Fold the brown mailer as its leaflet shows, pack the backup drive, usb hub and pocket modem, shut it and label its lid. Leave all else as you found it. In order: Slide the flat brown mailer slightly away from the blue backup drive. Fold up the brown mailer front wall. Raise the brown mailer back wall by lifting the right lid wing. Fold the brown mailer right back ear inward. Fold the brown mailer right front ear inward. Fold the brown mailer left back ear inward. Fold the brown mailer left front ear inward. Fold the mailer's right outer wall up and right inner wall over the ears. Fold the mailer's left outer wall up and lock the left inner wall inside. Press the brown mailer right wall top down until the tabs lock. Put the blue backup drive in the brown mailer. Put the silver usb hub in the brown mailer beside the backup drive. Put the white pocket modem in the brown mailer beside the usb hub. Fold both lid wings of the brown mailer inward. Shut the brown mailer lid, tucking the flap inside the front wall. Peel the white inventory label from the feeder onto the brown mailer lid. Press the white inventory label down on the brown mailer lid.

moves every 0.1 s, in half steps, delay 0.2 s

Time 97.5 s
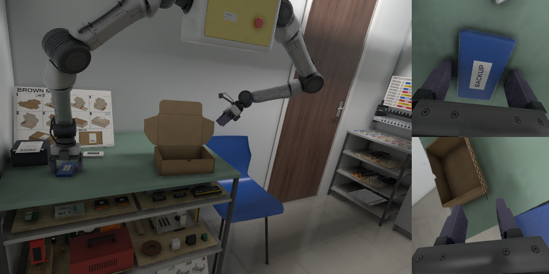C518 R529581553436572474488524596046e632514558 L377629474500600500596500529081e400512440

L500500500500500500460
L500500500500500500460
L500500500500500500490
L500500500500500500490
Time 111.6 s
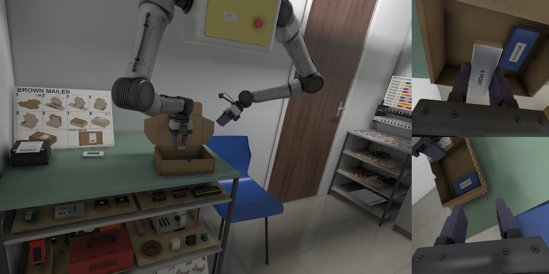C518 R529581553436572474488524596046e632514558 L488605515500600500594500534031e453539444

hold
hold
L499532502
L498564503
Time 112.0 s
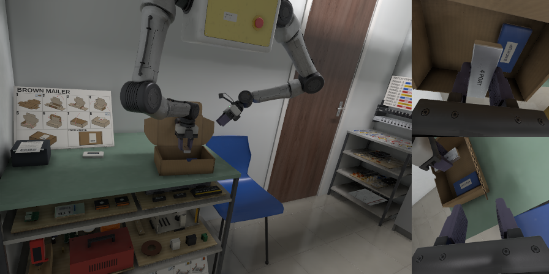C518 R529581553436572474488524596046e632514558 L490606515500600500594500534031e454539445

L496576505
L495566504
L497552500
L499538502
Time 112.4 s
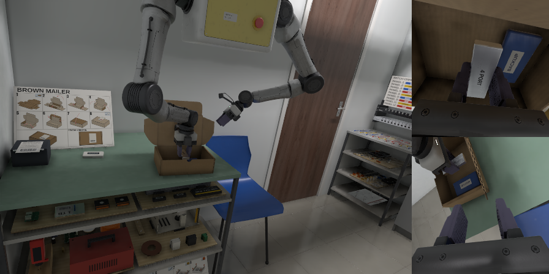C518 R529581553436572474488524596046e632514558 L489620516500600499594500534031e455541449

L500526500
L500518500
L500514500
L500512500502500501510e497502508
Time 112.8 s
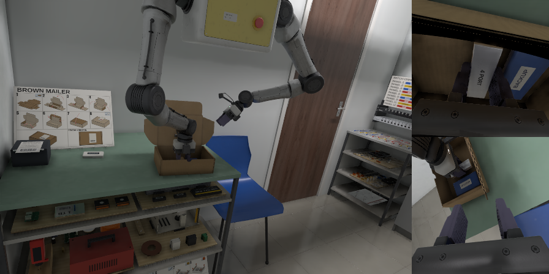C518 R529581553436572474488524596046e632514558 L489626516500600500594500534031e456542452

L500508500502500501507
L500502500500500500500
hold
hold
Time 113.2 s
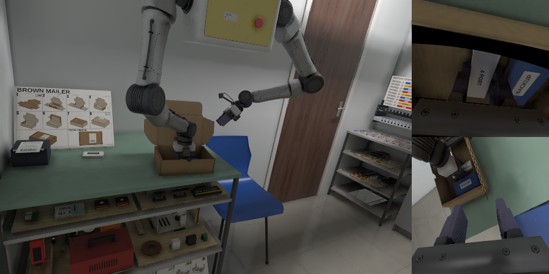C518 R529581553436572474488524596046e632514558 L489628516500600500594500534031e456542453

hold
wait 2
L500466500
L500430500
L498398499
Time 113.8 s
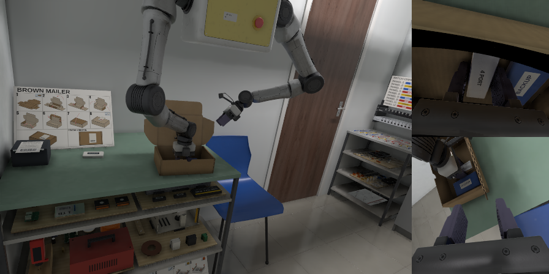C518 R529581553436572474488524596046e632514558 L489628516500600500594500534038e456542452

L492388497500498500500
L468394489500484500500
L437418478500466500500e469474447
L405458467499450502500
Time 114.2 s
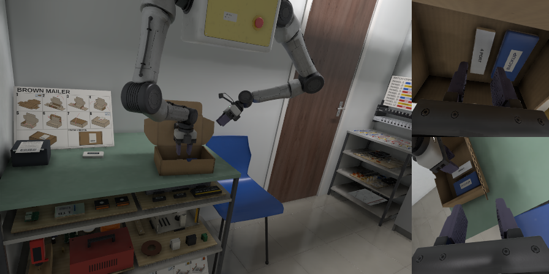C518 R529581553436572474488524596046e632514558 L488607516500600500594500535038e453538443

L384490461499442502500
L378506456500438500500
L375508457500436500500
L374506461500436500500
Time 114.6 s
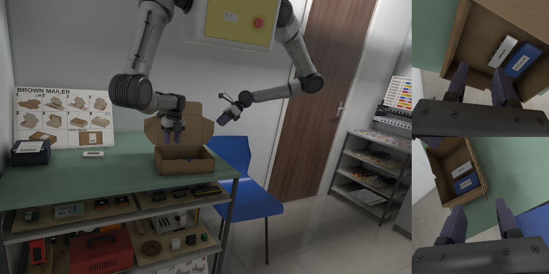C518 R529581553436572474488524596046e632514558 L468599509500600500575500566038e446531431

L377506468499438502507
L374508481499440502500e480486487
L374508501500442500516e477500508
L373506523502446501500e476514529
